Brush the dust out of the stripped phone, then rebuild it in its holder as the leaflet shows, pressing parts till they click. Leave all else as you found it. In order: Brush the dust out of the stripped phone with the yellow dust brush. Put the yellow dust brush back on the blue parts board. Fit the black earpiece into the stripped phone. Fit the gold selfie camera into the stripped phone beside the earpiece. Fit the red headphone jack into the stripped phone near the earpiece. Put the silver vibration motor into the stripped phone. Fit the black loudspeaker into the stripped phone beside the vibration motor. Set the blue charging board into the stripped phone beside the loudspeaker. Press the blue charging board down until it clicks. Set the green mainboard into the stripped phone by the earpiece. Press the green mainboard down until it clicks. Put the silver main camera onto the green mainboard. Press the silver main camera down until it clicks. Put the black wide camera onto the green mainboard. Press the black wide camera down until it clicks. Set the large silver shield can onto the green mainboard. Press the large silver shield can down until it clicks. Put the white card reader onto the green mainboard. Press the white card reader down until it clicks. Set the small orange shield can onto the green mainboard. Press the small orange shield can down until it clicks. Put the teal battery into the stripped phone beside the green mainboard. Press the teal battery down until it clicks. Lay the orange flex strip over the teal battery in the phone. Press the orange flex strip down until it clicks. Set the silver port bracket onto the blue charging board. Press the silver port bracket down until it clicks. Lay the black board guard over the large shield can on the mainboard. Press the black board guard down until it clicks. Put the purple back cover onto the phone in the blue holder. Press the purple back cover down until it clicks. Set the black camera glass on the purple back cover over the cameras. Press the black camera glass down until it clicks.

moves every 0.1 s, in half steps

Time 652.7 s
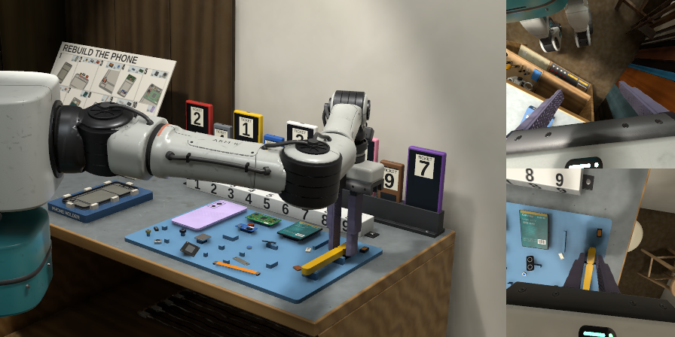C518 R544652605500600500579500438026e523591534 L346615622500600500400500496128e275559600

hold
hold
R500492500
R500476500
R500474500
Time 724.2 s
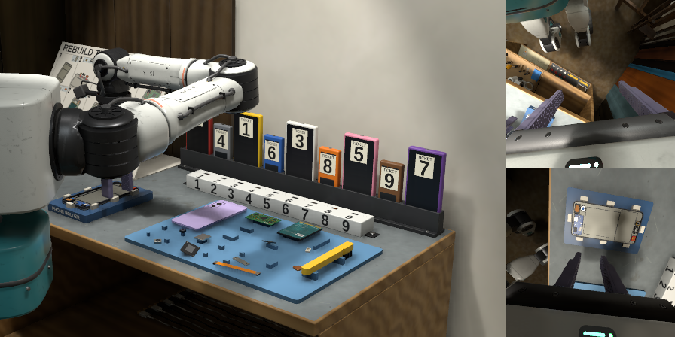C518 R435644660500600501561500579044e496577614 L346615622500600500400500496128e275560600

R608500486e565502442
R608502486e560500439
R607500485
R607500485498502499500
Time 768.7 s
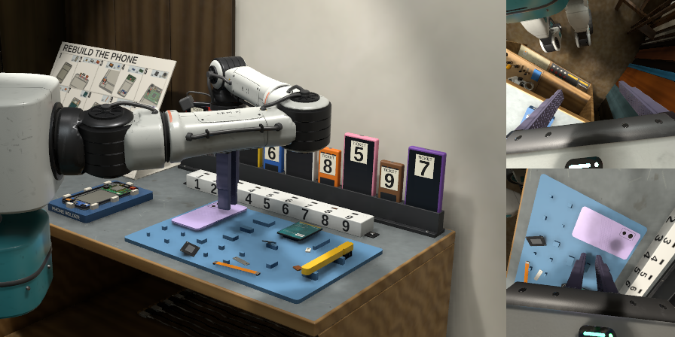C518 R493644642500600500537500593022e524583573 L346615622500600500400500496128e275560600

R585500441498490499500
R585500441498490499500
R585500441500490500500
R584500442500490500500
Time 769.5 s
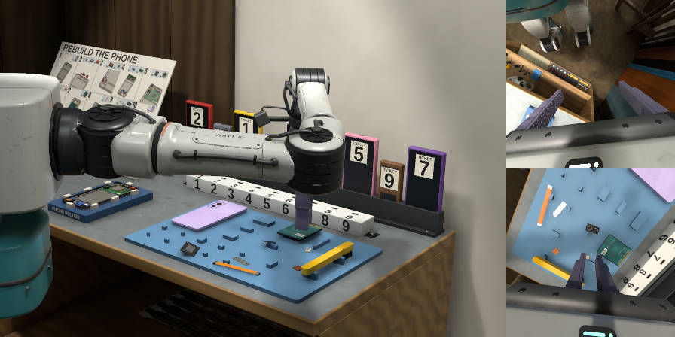C518 R528644617500600500522500598022e525589542 L346615622500600500400500496128e275560600

R526510481
R512506493
hold
hold
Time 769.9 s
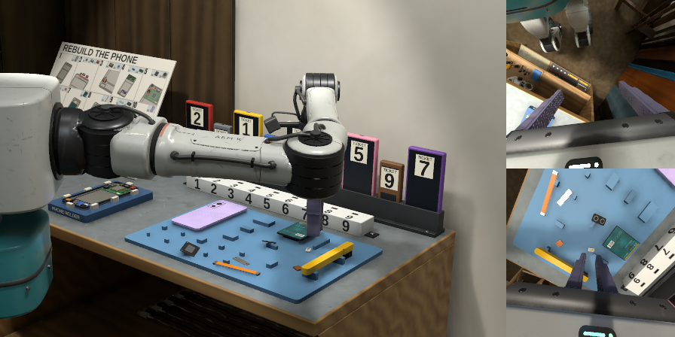C518 R532646614500600500521500598022e525589540 L346615622500600500400500496128e275560600

hold
R483522504
R470542507
R478540505
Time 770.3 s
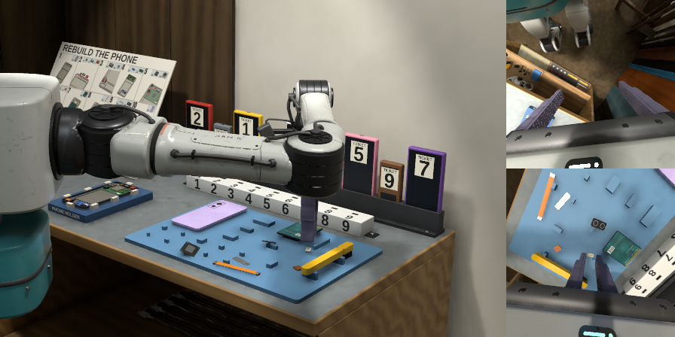C518 R529649615500600500521500598022e525589540 L346615622500600500400500496128e275560600

R492530502
R498520499
R500514500
hold
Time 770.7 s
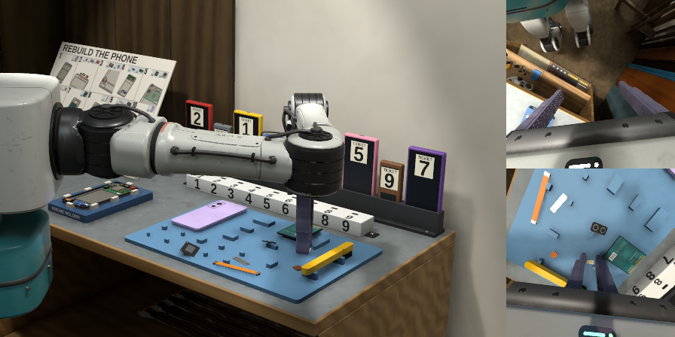C518 R527655615500600500521500598022e525589540 L346615622500600500400500496128e275560600

hold
hold
R500500500500500500497
R500500500500500500496
hold
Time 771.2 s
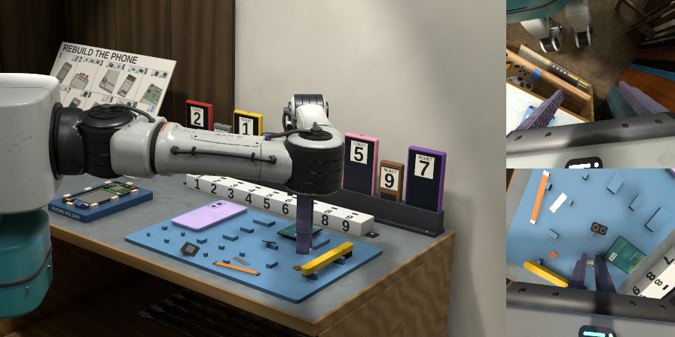C518 R527656615500600500521500598018e525589540 L346615622500600500400500496128e275560600

R500500500500500500497
hold
R500500500500500500497
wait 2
R500500500500500500496
R500500500500500500508
hold
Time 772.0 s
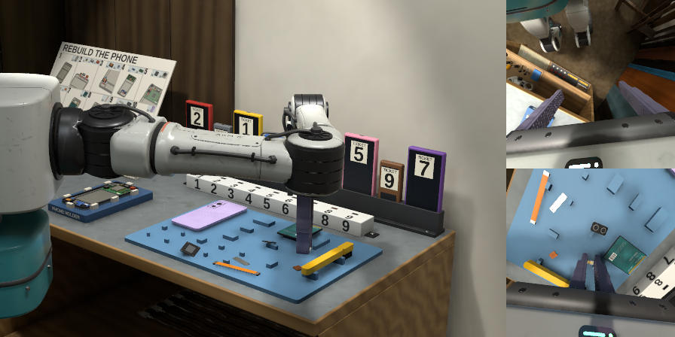C518 R527656615500600500521500598015e525589540 L346615622500600500400500496128e275560600

hold
hold
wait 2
R500484500
R496466502500498500500
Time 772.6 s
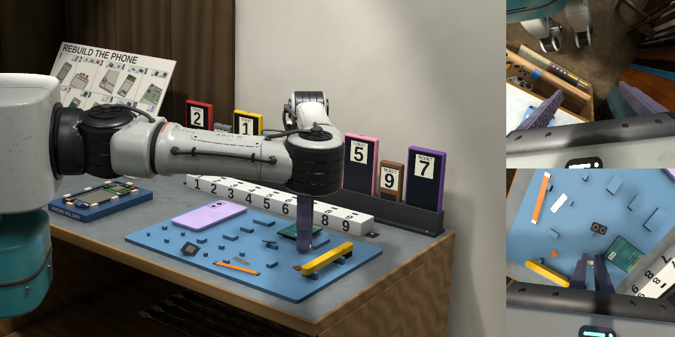C518 R527653615500600500521500598015e525589540 L346615622500600500400500496128e275560600

R480456513500492500500
R458454528499486502500
R437466543499480502500
R422484552500474500500
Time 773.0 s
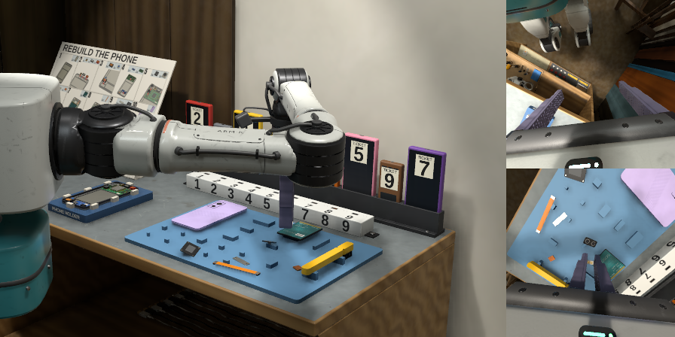C518 R517645623500600500508500600015e526587547 L346615622500600500400500496128e275560600

R415494555500472500500
R414498557500472500500
R416500558500472500500
R416500558502472501500
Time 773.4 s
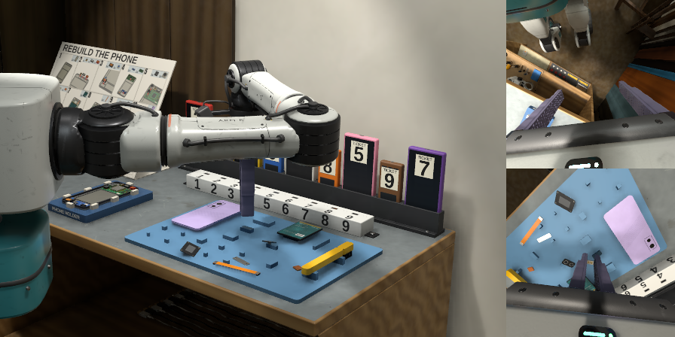C518 R498644635501600499486501599015e525585564 L346615622500600500400500496128e275560600

R415500555501472503500e483482579 Le502500501
R415500555501472503500e476476582
R416498558502474501500e471482583
R416500558502472501500e464486582
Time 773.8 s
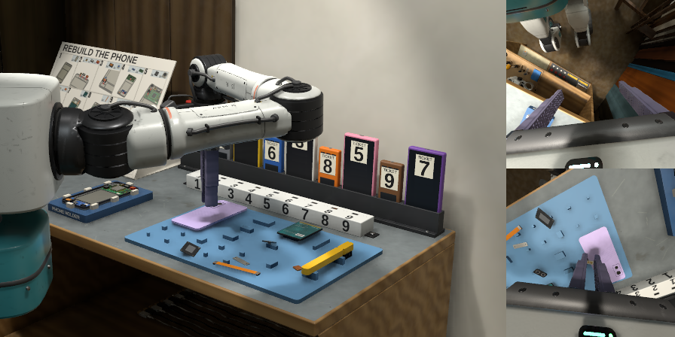C518 R479644648500600499466501594015e520581583 L346615622500600500400500496128e275560600

R416502558502472501500e456486584
R416500558502472501500e450488582
R415500555500472500500e445492579
R417500556502472501500
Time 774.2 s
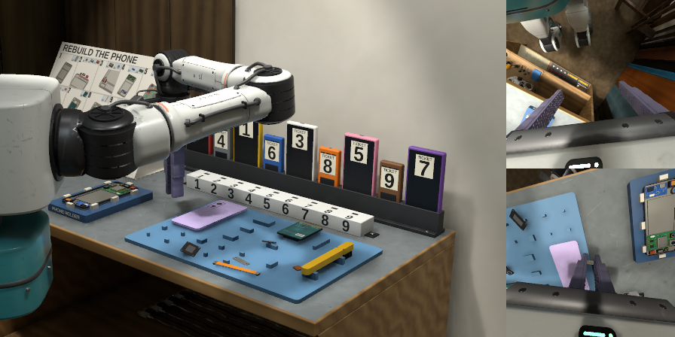C518 R460644660500600499446501584015e509578601 L346615622500600500400500496128e275560600

R416500558502472501500
R416500558503472499500
R414500557503472499500
R418502554502474501500
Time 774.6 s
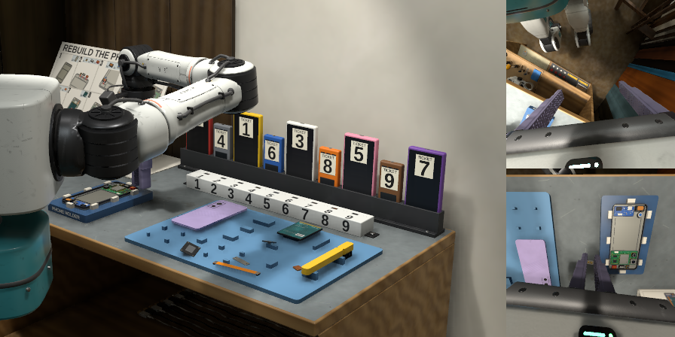C518 R441645673500600499429501571015e493577616 L346615622500600500400500496128e275560600

R428504549502476501500
R441508541502480501500
R465514525502488501500
R486518510
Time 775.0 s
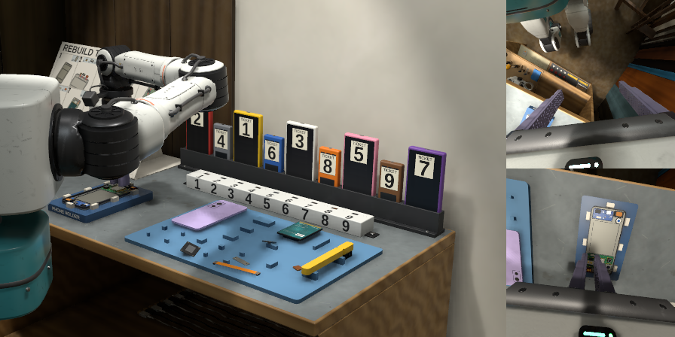C518 R430647680500600499421500561015e480579624 L346615622500600500400500496128e275560600

hold
R500504500
hold
hold
R502508501
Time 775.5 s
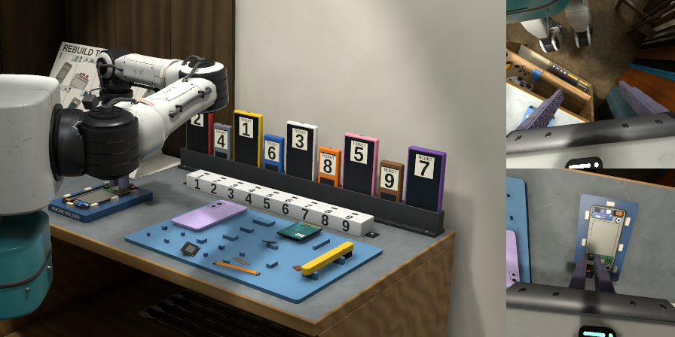C518 R430648681500600500421500562015e480579624 L346615622500600500400500496128e275560600

R502514501
R500514500
R500510500
hold
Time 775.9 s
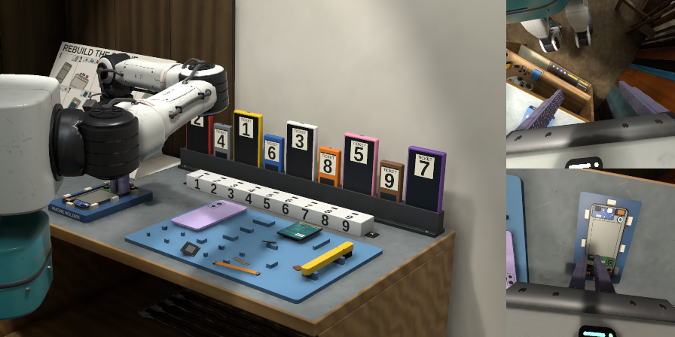C518 R430651681500600500421500562015e480581624 L346615622500600500400500496128e275560600

hold
R500500500
hold
R500500500500500500510
R500500500500500500504
R500498500
R500484500
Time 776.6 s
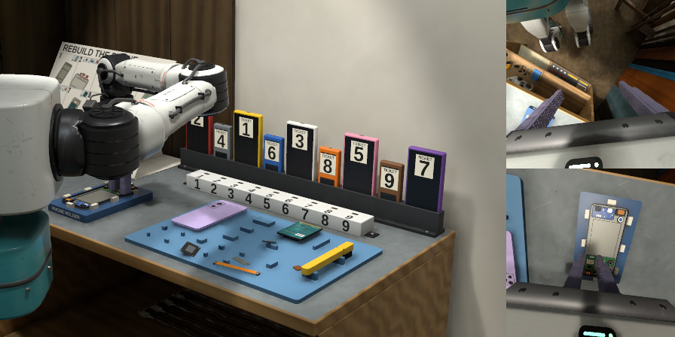C518 R430651681500600500421500562025e480581624 L346615622500600500400500496128e275560600

R500472500
R500478500
hold
hold
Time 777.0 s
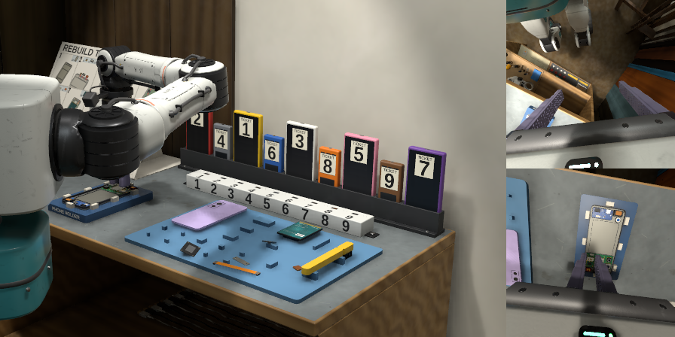C518 R430647681500600500421500562019e480579624 L346615622500600500400500496128e275560600

hold
hold
hold
R500500500500500500480
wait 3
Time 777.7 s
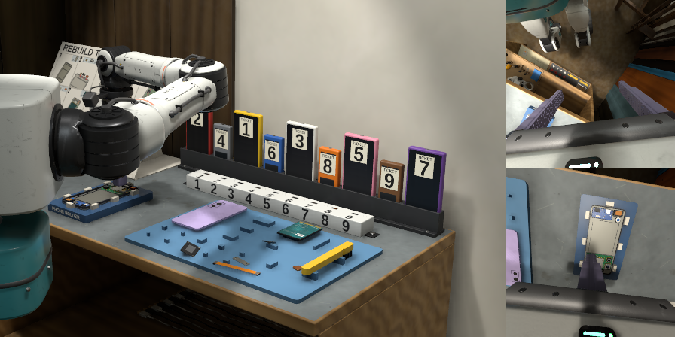C518 R430647681500600500421500562000e480579624 L346615622500600500400500496128e275560600

hold
hold
R502504504
R508510510
R508516510
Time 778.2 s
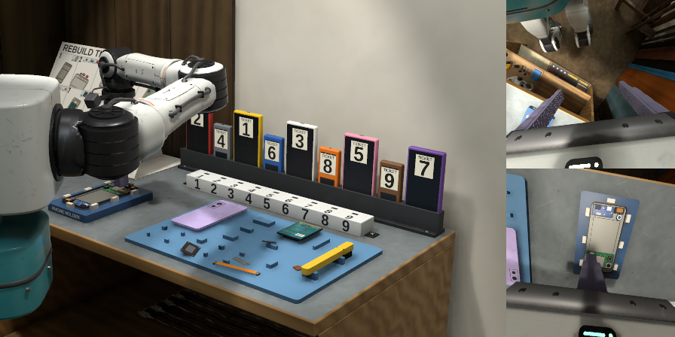C518 R431648682500600500421500562000e480580624 L346615622500600500400500496128e275560600

R504516505
R499512502
R500510500
R500512500
